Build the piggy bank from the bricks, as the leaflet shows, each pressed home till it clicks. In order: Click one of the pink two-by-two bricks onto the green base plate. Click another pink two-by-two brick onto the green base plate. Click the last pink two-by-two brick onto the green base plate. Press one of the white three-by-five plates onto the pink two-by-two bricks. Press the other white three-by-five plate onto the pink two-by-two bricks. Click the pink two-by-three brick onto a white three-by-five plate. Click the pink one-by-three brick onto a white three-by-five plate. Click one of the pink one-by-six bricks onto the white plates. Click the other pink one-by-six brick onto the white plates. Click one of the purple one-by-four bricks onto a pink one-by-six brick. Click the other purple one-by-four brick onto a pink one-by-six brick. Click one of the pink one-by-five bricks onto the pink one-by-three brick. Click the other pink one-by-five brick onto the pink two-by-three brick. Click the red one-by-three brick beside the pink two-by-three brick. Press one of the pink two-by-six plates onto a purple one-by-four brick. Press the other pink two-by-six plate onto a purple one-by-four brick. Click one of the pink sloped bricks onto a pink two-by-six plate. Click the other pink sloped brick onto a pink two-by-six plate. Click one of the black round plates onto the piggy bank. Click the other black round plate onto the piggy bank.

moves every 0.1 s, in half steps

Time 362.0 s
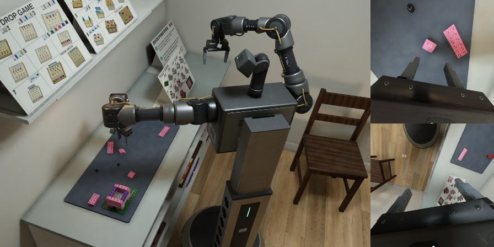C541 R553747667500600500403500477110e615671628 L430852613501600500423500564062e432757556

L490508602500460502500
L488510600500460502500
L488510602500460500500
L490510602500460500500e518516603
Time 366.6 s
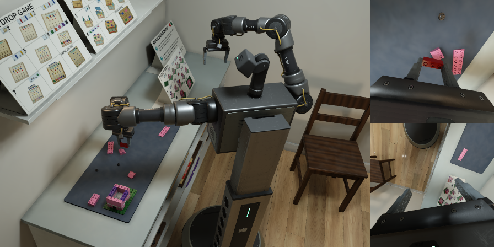C541 R553747667500600500403500477110e615671628 L433852601500600500402500520047e433754548

L516490382500506500500e519450405
L516490382500506498500e527452405
L516490384500506498500
L516492382500506500500
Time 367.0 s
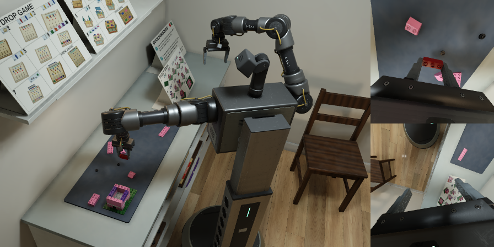C541 R553747667500600500403500477110e615671628 L436850577500600500403500525047e438744528

L516492382500506500500
L516490382500506500500
L516490384e553456426
L516490392500504500500e552464434
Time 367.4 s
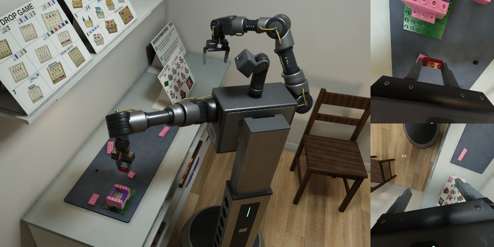C541 R553747667500600500403500477110e615671628 L440849552500600500404500528047e448733512

L513492402500504500500e550470442
L511494418500504500500e542476455
L508500436e531484469
L505506458498502500500e517494483
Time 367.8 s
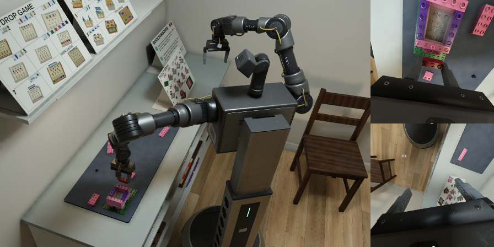C541 R553747667500600500403500477110e615671628 L442848535500600501405500531047e457727502

L503510474
L500510488
L500508496
L502506500
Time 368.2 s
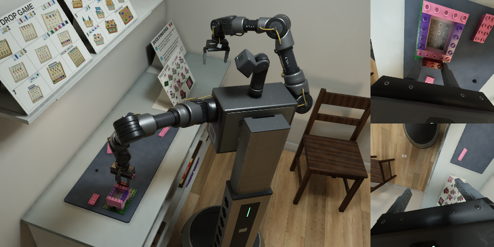C541 R553747667500600500403500477110e615671628 L442850532500600500405500531047e458728501

hold
hold
hold
L498500498
L498502494
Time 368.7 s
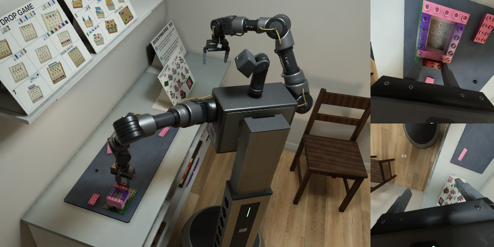C541 R553747667500600500403500477110e615671628 L442850531500600500405500531047e458729501

hold
L500502498502500500500
L500502500
L500504500
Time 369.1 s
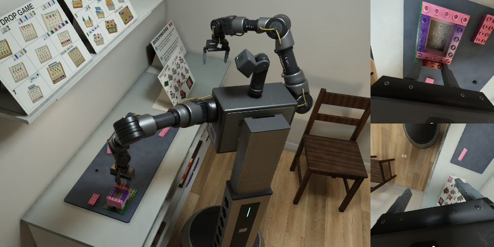C541 R553747667500600500403500477110e615671628 L442851531500600501405500531047e458729501

L502508500
L500512500
L500514500
L500514500
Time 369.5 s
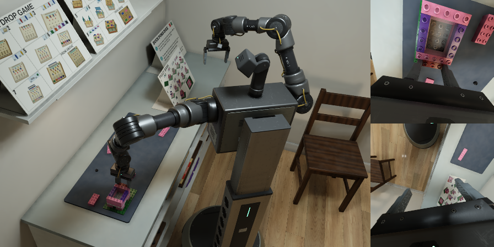C541 R554747667500600500403500477110e615671628 L442852531500600500405499531047e457730501

L500512500
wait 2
L500506500
L500502500500500500510
L500500500500500500509
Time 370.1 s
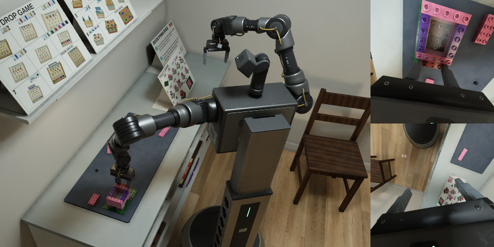C541 R553747667500600500403500477110e615671628 L442852531500600500405500531047e457730501

hold
hold
L502498500
L502492500
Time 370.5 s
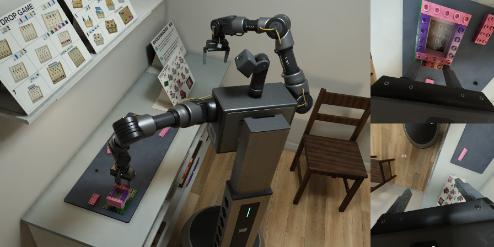C541 R553747667500600500403500477110e615671628 L442852531500600500405500531056e457730501

L502484502
L504476508
L507474518500502500497
L513484534
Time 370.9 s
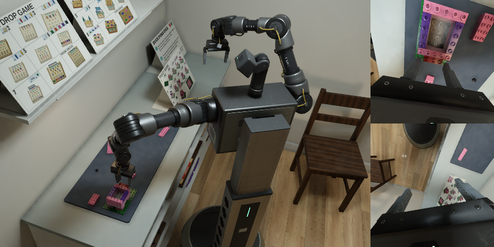C541 R553747667500600500403500477110e615671628 L443848533500600500405500532053e458727501

L520496551500502500497
L526504569e469522531
L529508583500502498496e458530543
L535508597e450538556
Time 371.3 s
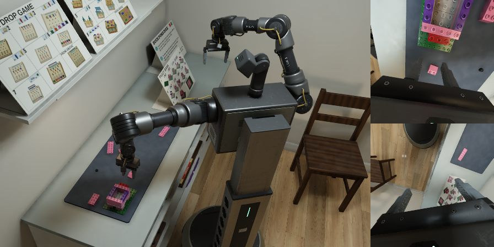C541 R553747667500600500403500477110e615671628 L448848546500600500406500533046e452730507

L538508601500502500500e446542568
L540508605500504500500e445552578
L540508605
L540508607500502500500
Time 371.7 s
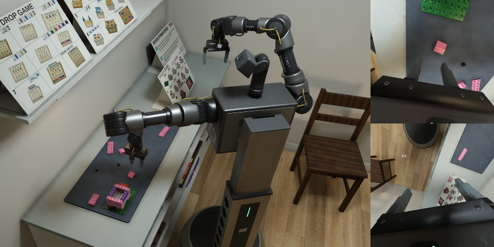C541 R553747667500600500403500477110e615671628 L456850568500600500406500535046e441740523

L540510605500502500500
L540510605500504500500
L540508605
L540508605500502500500
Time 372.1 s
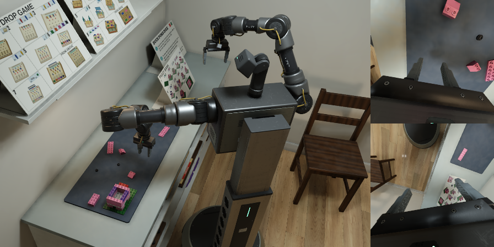C541 R553747667500600500403500477110e615671628 L464852590500600500407500537046e433754545

L538508605500502500500
L538508605500504502500
L540508605e508538624
L542510604500502500500e516516627
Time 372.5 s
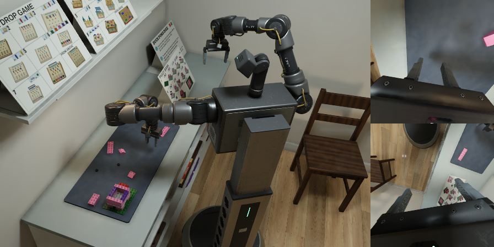C541 R553747667500600500403500477110e615671628 L472853612500600500408500538046e433765570

L540508605500502500500e522496627
L540508603500504500500e530482625
L538506603e536486615
L535506595e537494595
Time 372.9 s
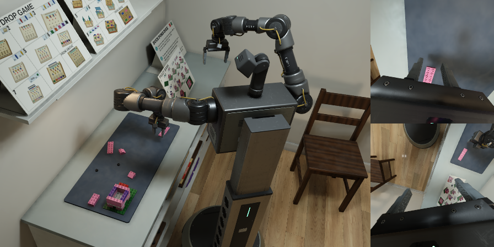C541 R553747667500600500403500477110e615671628 L480855634500600500408500540046e439763596

L533506583500502500500
L526508567
L518508551502502500500
L513512532
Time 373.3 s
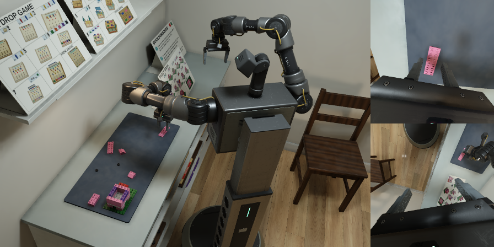C541 R553747667500600500403500477110e615671628 L486857649500600500409500541046e446764610

L507514518
L504512508
L502508502
L500504500
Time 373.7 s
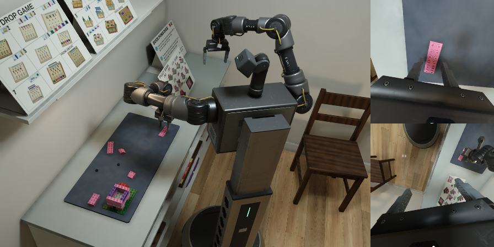C541 R553747667500600500403500477110e615671628 L487859651500600500409500541046e448766612

hold
L500500500
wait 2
L500510500
L500520500
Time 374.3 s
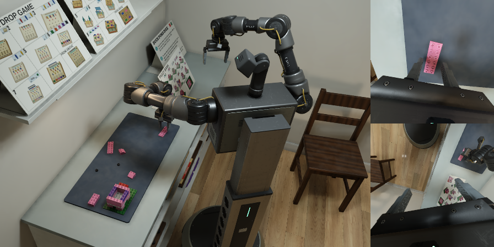C541 R553747667500600500403500477110e615671628 L487860651500600500409500541046e448767612

L500526498
L500526498
L500520500
L500514500
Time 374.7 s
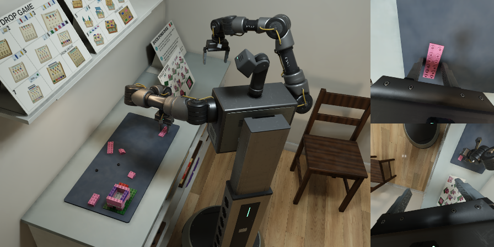C541 R553747667500600500403500477110e615671628 L487865651500600500409500541046e448770612

L500506500
hold
L502500500
L500500500500500500460
L500500500500500500460
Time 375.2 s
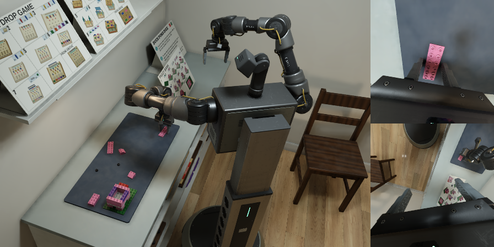C541 R553747667500600500403500477110e615671628 L487866651500600500409500541046e449770612

L500500500500500500460
L500500500500500500460
hold
hold
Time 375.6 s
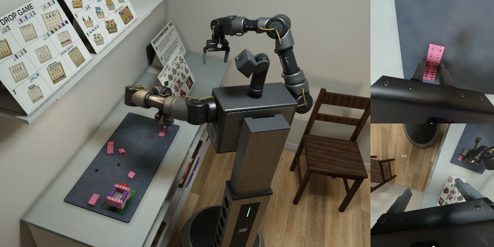C541 R553747667500600500403500477110e615671628 L487866651500600500409500541031e448770612

L502492500
L502480500
L498466496
L492456486
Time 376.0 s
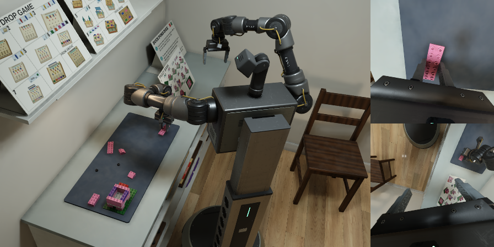C541 R553747667500600500403500477110e615671628 L487862650500600500409500541031e448768612

L487460472
L479474457
L470488439498498500500
L463490425e464484431
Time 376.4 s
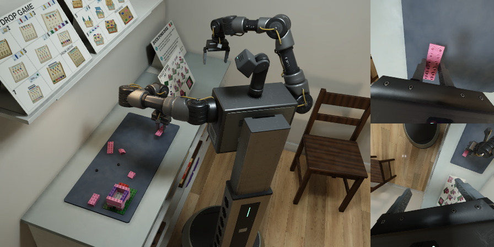C541 R553747667500600500403500477110e615671628 L482856640500600500409500541031e442765604

L457488410500498500500e461480413
L455486400500498500500
L456486394
L458488394500498500500
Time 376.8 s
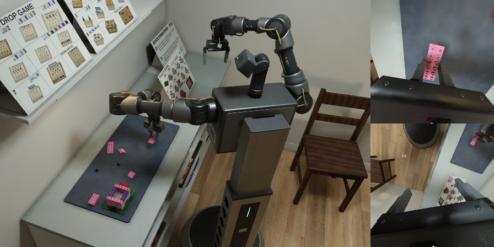C541 R553747667500600500403500477110e615671628 L472854620500600500408500540031e435761583

L458488394500496500500
L458488394
L460486395498498500500
L462486393
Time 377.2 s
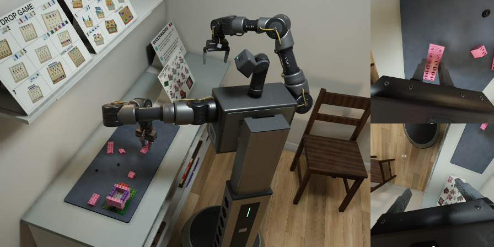C541 R553747667500600500403500477110e615671628 L464851598500600500407500538031e432757556

L464486393500498500500
L466488393500496500500
L468486393e541468367
L468486393500498500500e553472370
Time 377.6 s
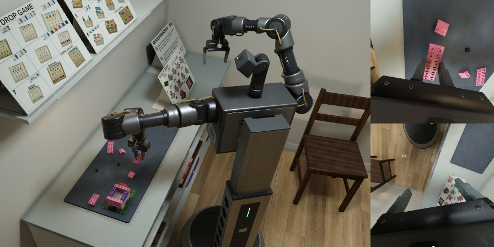C541 R553747667500600500403500477110e615671628 L456848575500600500407500536031e438749528

L470488391500498500500e562474376
L470488389
L472486389500496500500
L474486389e579472407
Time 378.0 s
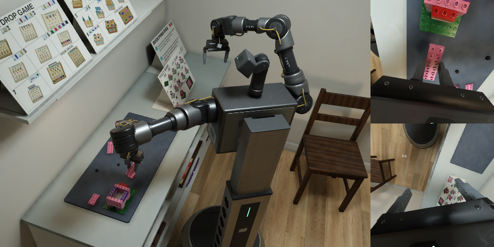C541 R553747667500600500403500477110e615671628 L450846552500600501406500534031e453743504

L476486391e579472419
L478486389498498502500e579478429
L480488393498496502500e572478442
L483490401e564480454
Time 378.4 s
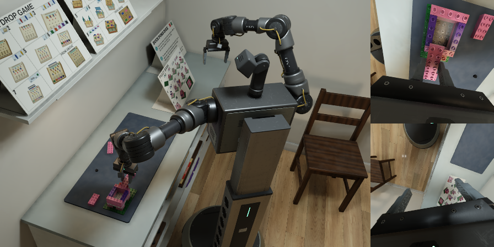C541 R553747667500600500403500477110e615671628 L445843529500600500405500532031e469738488

L485492415500498500500e551482466
L488496434e537490477
L492506452e525500485
L495518470
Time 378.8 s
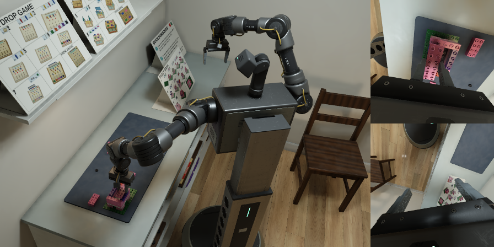C541 R553747667500600500403500477110e615671628 L443844516500600500405500532031e478736483

L498522486
L500518496
L500512500
hold
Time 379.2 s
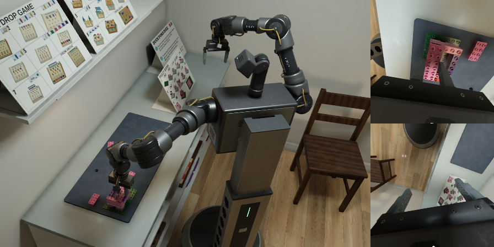C541 R553747667500600500403500477110e615672628 L443847515500600500405500532031e478738482

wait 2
L500502500
L500504498
L500506500
L500506500
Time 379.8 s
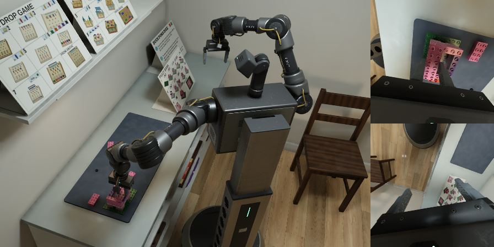C541 R553747667500600500403500477110e615672628 L443848515500600500405500532031e477739482

L500508500
L500512500500500500500
L500518500
L500522500
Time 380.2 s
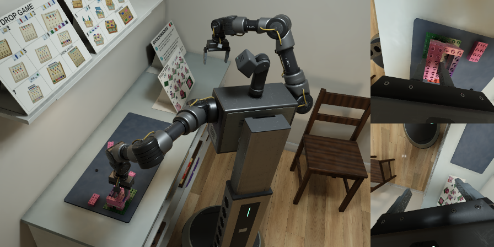C541 R554747667500600500403500477110e615671628 L443848515500600500405500532031e477739482

hold
hold
hold
L500522500
L500528500
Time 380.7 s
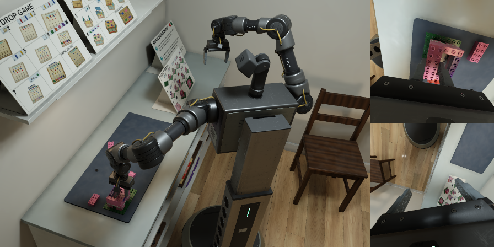C541 R554747667500600500403500477110e615672628 L443849515499600500405499532031e477740482

hold
hold
hold
hold
L500508500
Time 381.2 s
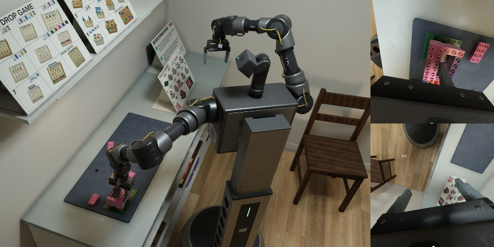C541 R554747667500600500403500477110e615672628 L443850515499600500405499532031e477741482

L500498500
L500494500
L502492500500500498510
L504494500500500500509
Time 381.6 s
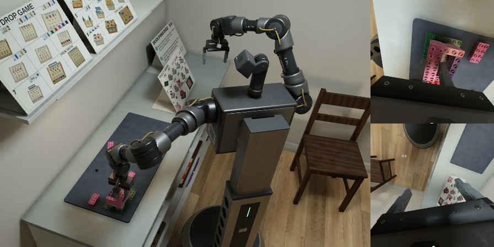C541 R553747667500600500403500477110e615672628 L443849515500600500405500532036e477740482

hold
hold
L498500500
L498490500
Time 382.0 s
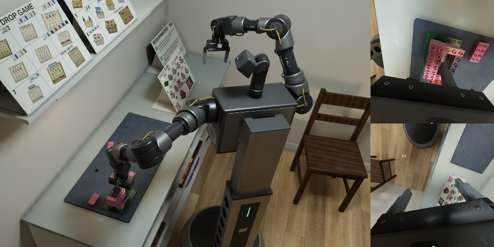C541 R553747667500600500403500477110e615672628 L443849515500600500405500532040e477739482

L500476502
L500462508500498500500
L497460518e500480504
L491476534500496500500
